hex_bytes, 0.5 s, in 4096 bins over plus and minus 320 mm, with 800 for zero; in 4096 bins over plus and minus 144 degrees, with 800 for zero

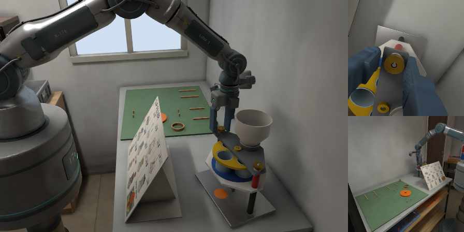R 185 509 821, 0 100 -1, 94 0 34, 39. Base. Camera 733, -1 49 87, 100 1 0

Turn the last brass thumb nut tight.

8667C57FF7FB800475904800800800
